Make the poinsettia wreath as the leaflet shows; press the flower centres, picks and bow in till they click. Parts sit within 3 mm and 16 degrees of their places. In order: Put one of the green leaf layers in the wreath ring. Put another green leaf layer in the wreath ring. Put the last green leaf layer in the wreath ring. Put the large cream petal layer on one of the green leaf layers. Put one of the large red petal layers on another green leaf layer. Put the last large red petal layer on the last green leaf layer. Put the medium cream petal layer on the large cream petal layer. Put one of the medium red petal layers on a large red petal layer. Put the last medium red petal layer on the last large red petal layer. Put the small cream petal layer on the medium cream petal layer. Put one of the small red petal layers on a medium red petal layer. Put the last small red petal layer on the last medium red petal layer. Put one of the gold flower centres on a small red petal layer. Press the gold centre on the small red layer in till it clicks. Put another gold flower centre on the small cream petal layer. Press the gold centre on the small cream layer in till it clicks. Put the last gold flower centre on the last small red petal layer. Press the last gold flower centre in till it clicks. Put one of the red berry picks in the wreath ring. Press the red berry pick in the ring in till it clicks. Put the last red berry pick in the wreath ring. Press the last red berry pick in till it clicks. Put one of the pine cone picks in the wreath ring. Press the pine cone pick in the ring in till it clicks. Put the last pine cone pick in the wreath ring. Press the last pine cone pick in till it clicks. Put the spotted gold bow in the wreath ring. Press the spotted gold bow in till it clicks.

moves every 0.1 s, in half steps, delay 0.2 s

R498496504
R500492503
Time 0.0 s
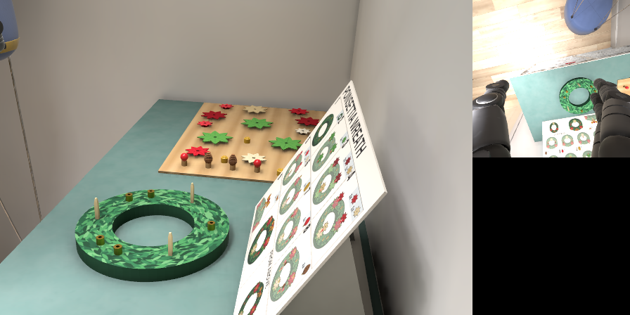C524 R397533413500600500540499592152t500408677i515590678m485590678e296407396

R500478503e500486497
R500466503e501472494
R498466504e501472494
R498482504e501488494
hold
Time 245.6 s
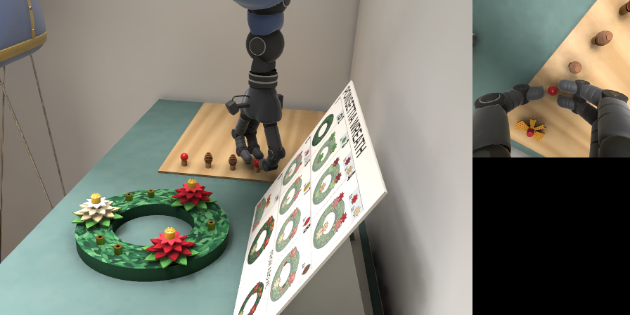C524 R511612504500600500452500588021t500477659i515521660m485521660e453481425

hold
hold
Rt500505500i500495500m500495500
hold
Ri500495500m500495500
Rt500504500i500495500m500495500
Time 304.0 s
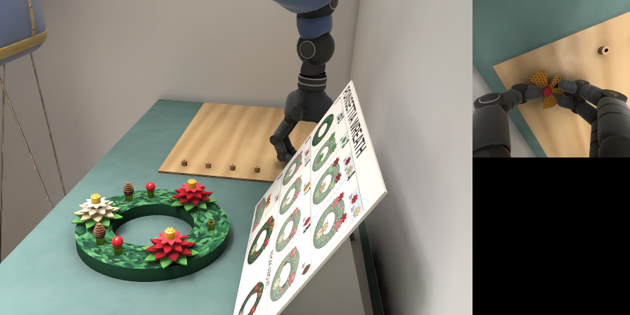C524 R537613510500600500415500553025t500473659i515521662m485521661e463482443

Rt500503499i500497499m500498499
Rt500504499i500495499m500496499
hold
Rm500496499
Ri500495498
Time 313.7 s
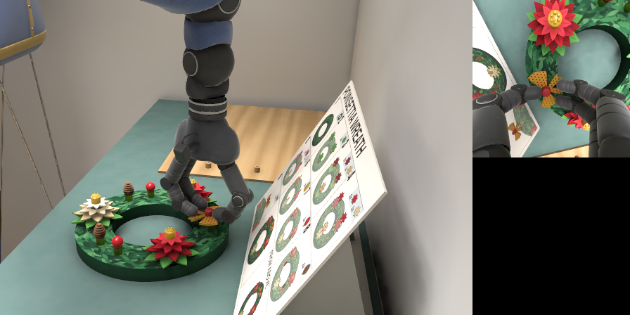C524 R485606438500600500414500551022t500474659i515518660m485518661e405474381

R500500500
R500502503
R500502503
R497502502
R497496502t500504499m500497498
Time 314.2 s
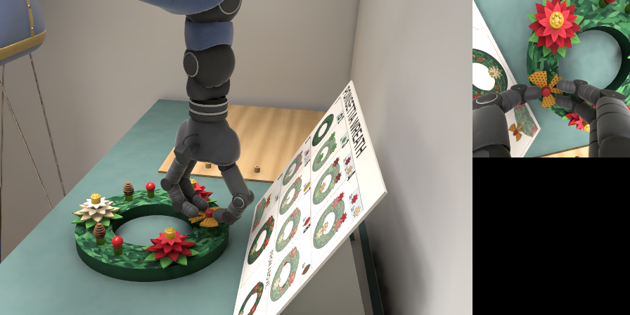C524 R486606437500600500414500551022t500474659i515518660m485518661e405475381

hold
hold
hold
hold
hold
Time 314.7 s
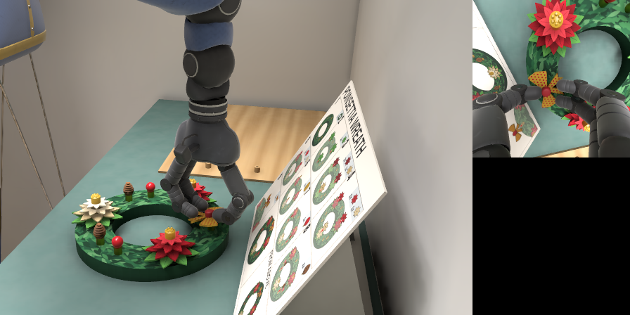C524 R486606438500600500414500551022t500474659i515518660m485518660e405475381

R498496501t500503499i500497499
R498494501
R500492503
R500494507
R501496509
R501500504
R500502503
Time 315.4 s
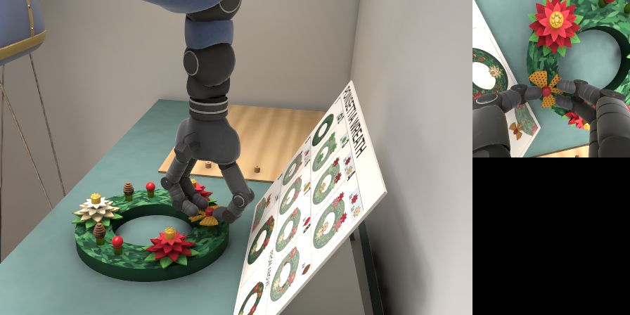C524 R486606438500600500414500551022t500474659i515518661m485518660e405474381

R497502502
R497502502
R498502501
R500504503
R500494503
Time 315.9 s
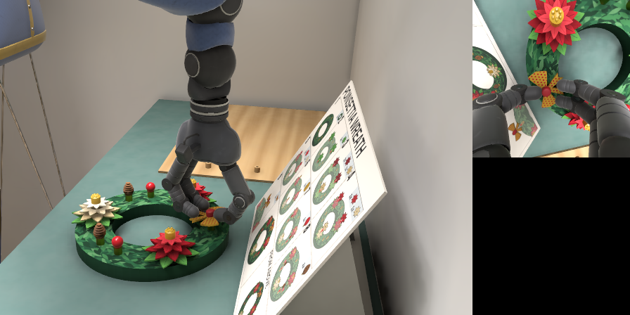C524 R486607438500600500414500551022t500474659i515518661m485518660e406475381

Ri500496498
hold
R498496504
hold
hold
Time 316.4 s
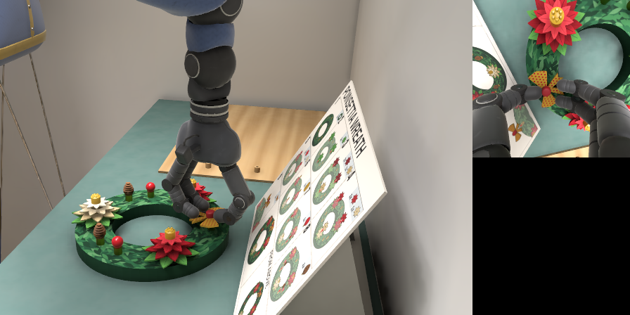C524 R486607438500600500414500551022t500474659i515518660m485518660e406475381

hold
R500492503
R498488501
R499490498
R498496497
R499500498
R498502501
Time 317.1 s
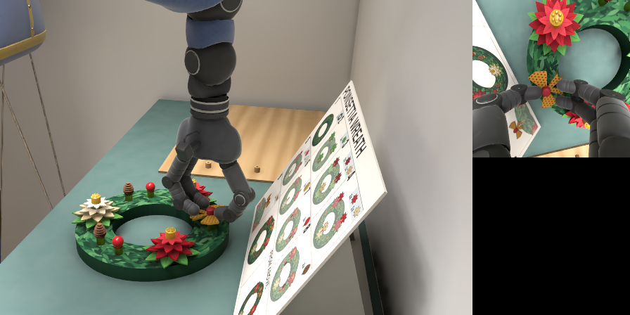C524 R486605438500600500414500551022t500474659i515518660m485518660e406475381

R500502503
R500502503
R498496501
hold
hold
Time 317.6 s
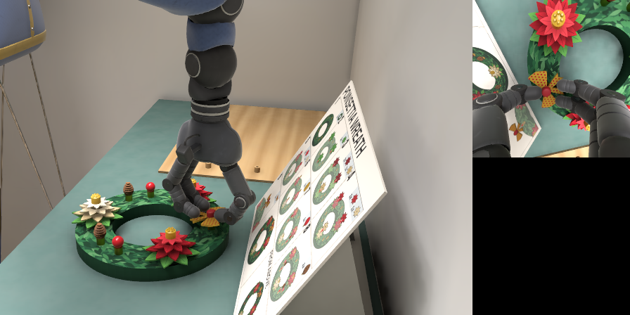C524 R486606438500600500414500551022t500474658i515518660m485518660e406475381

hold
hold
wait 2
R498496504
R498492504
R496492505
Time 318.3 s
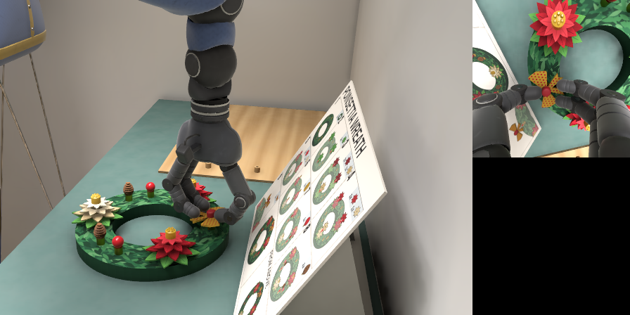C524 R486606438500600500414500551022t500474659i515518660m485518660e406475381

R495494506
R495498506
R496500505
R498502504
R500502503
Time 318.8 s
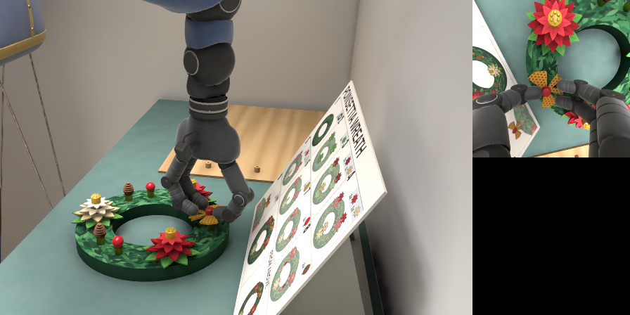C524 R486606438500600500414500551022t500474659i515518660m485518660e406475381

R498502501
R497502502
R498496501
hold
R498496504
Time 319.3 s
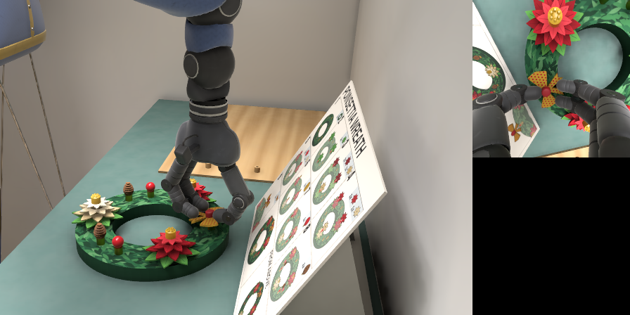C524 R486607438500600500414500551022t500474659i515518660m485518660e406476381

hold
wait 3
R498494504
R498488504
R499488498
R500494493
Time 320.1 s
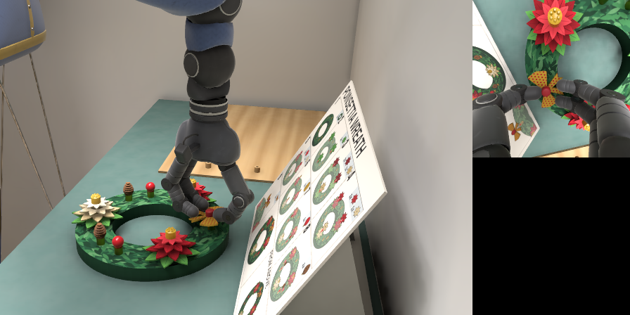C524 R486606439500600500414500551022t500474659i515518660m485518660e406476381

R500498493
R500500497
R500500503
R498502504
hold
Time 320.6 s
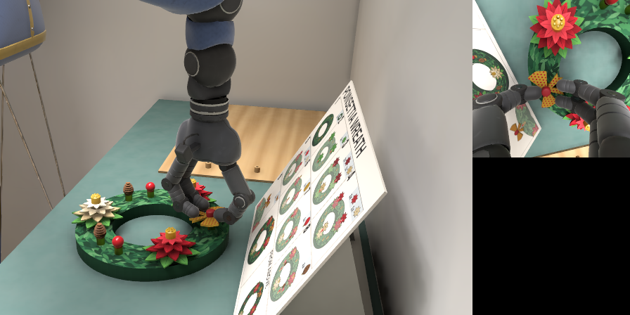C524 R486606437500600500414500551022t500474659i515518660m485518660e405475381

R498502501
R498496501
hold
hold
hold
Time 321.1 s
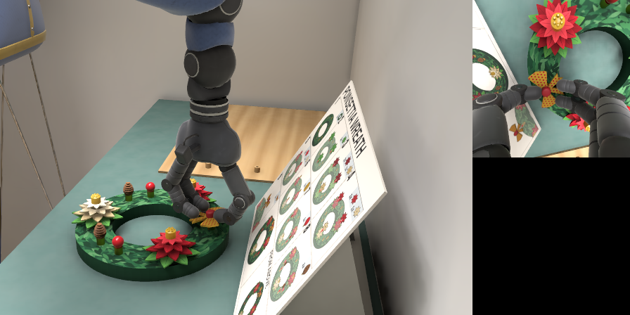C524 R486606437500600500414500551022t500474659i515518660m485518660e405476381

hold
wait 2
R498494501
R497492502
R493492505
R493496507
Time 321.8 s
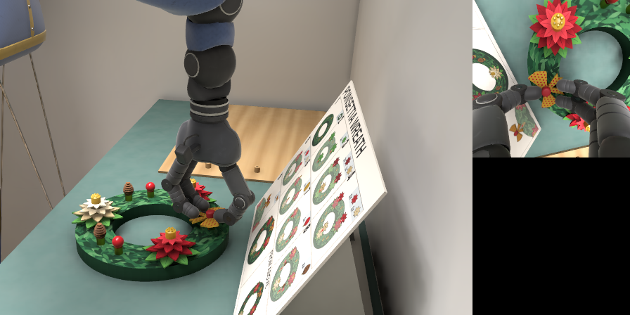C524 R486606437500600500414500551022t500474659i515518660m485518660e405476381

R496500505
R497502502
R498502501
R498502501
R498496501
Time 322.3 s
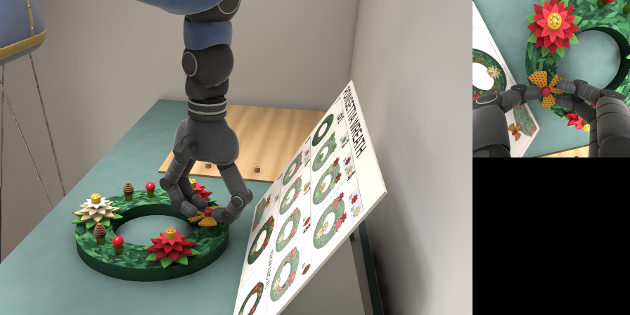C524 R485606438500600500414500551022t500474659i515518660m485518660e405476381

hold
hold
hold
hold
hold
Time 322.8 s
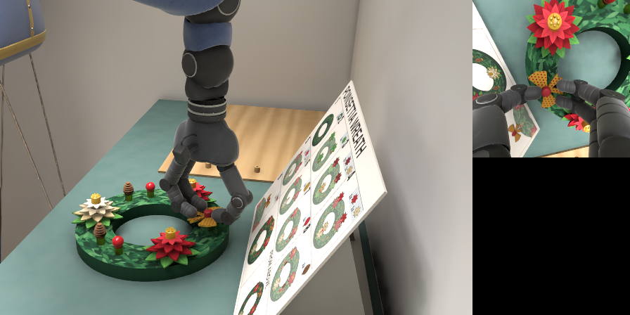C524 R485606438500600500414500551022t500474659i515518660m485518660e405476381

hold
R498494504
R498492504
R502492503
R507494503
R508498504
hold
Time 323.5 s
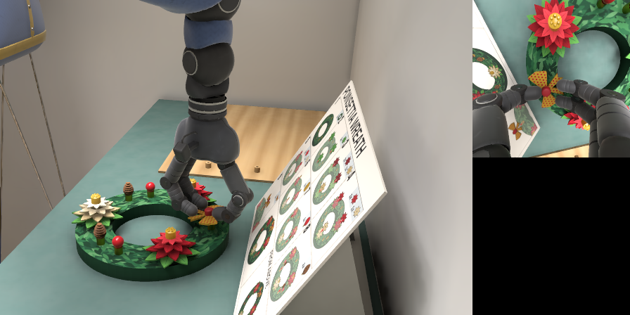C524 R486605438500600500414500551022t500474659i515518660m485518660e405476381

R498502504
R497502502
R497502502
R498502501
R498504501
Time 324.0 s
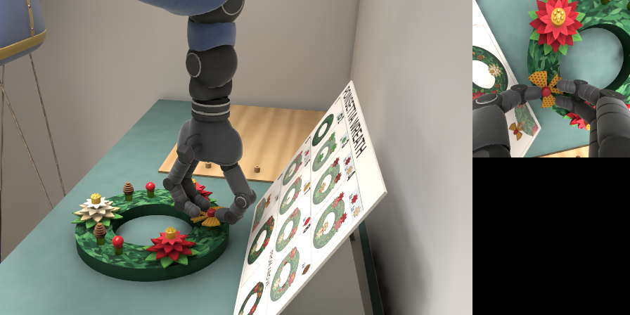C524 R487606438500600500414500551022t500474659i515518660m485518660e406476381

R498496501
Rm500496498
hold
hold
hold
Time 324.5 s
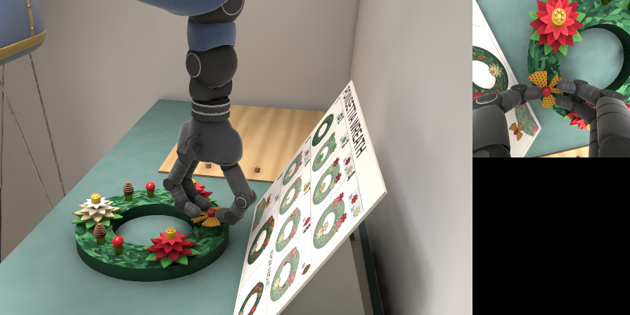C524 R487606438500600500414500551022t500474659i515518660m485518660e406476381

hold
R498496504m500497499
R498492504
R498490504
R496492505
R496498505
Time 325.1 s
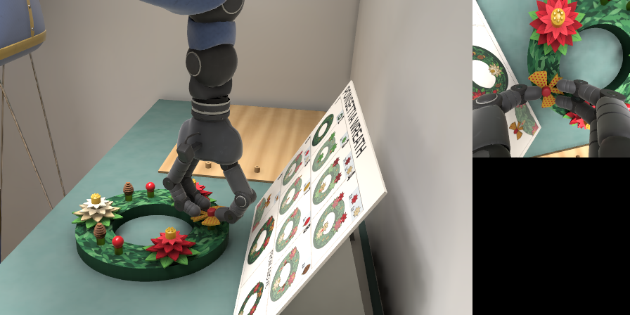C524 R486606438500600500414500551022t500474659i515518660m485518660e406476381

R498500504
R500502503
R500502503
R498502501
R497502502
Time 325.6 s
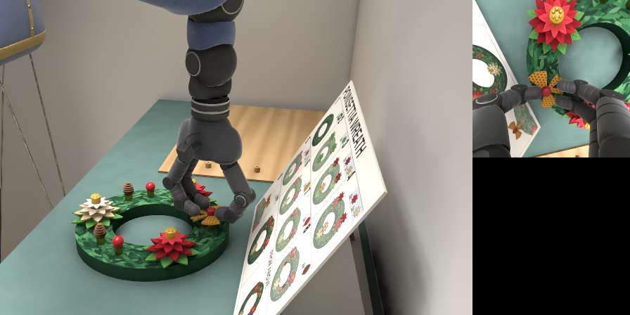C524 R486606439500600500414500551022t500474659i515518660m485518660e406476381

R498496501m500496498
R498496501
hold
hold
Rm500497498
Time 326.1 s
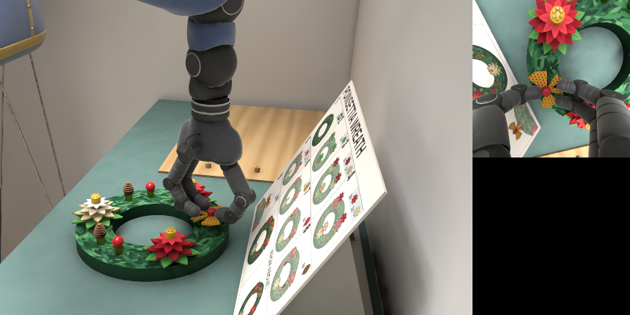C524 R486606439500600500414500551022t500474659i515518660m485518660e406476381

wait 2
R497494502
R497490502
R497492500
R494496495
R493496493
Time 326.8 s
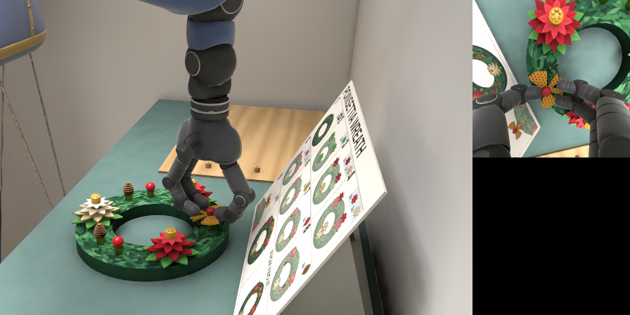C524 R486606439500600500414500551022t500474659i515518660m485518660e406476381

R495498496
R497500500
R498502501
R500502503
R500502503
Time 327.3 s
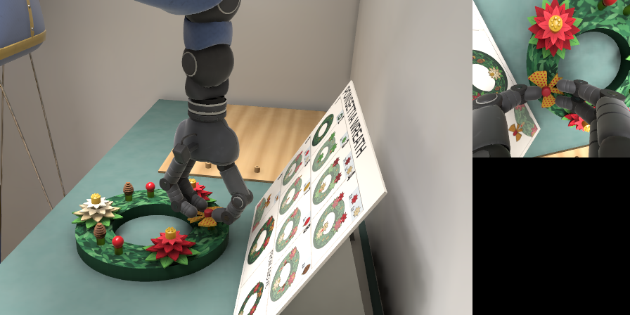C524 R485606437500600500414500551022t500474659i515518660m485518660e404476380

R498496501
hold
hold
hold
hold
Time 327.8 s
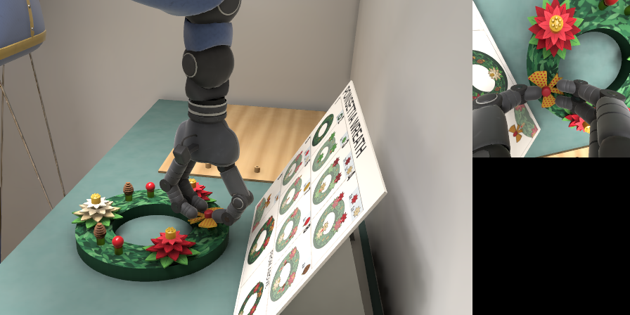C524 R485606437500600500414500551022t500474659i515518660m485518660e404477380

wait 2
R498496504
R498492504
R496492505
R497494510
R497496510
R497500507
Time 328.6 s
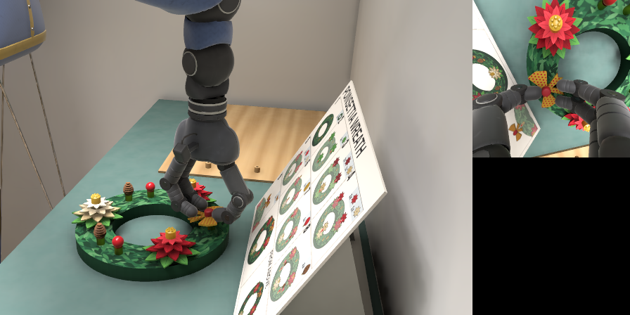C524 R485606437500600500414500551022t500474659i515518660m485518660e404477380

R498502504
R498502501
R498502501
R498502501
R498496501
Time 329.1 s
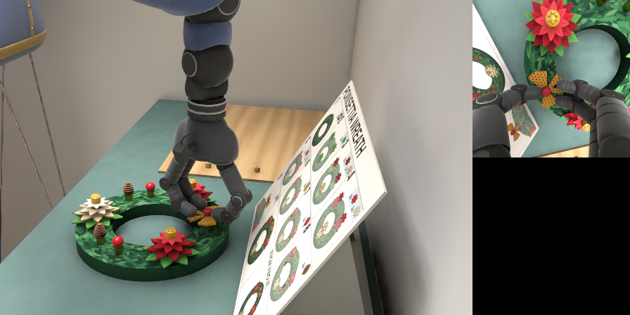C524 R485606438500600500414500551022t500474659i515518660m485518660e405477381

hold
hold
hold
hold
hold
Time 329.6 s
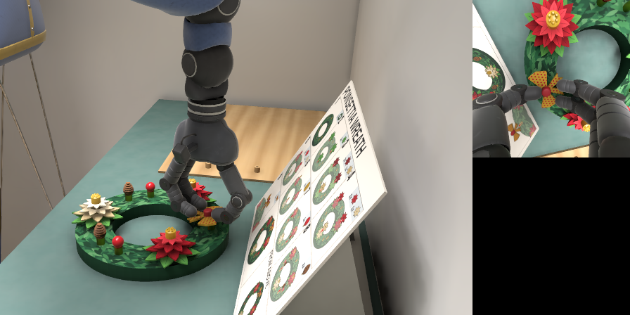C524 R485606438500600500414500551022t500474659i515518660m485518660e405477380

R500494503m500497499
R500492503
R501490502
R504494499
R508496497
R505498497
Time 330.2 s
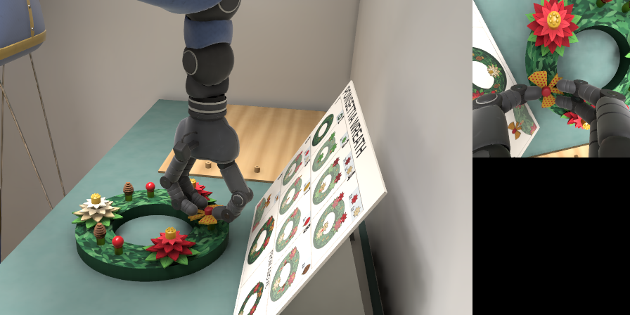C524 R485605438500600500414500551022t500474659i515518660m485518660e405477380

R500500500
R498502504
R498502504
R498500501
R498502501
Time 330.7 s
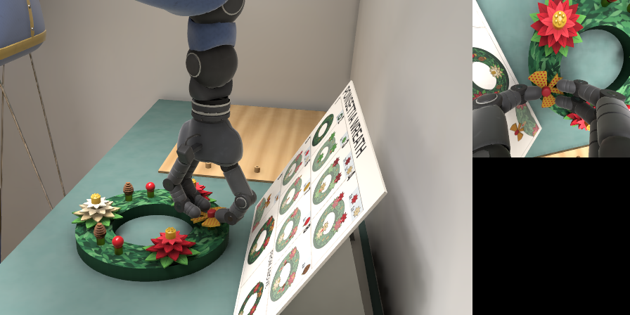C524 R487606437500600500414500551022t500474659i515518660m485518660e405477381

R498504501
R498496501
Ri500495498
hold
hold
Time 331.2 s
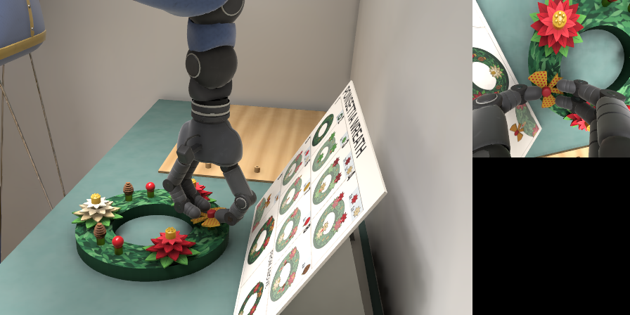C524 R487606437500600500414500551022t500474659i515518660m485518660e405477381

hold
hold
R500494503i500496498
R500492503
R498492504502500503500
R497494502505498507500
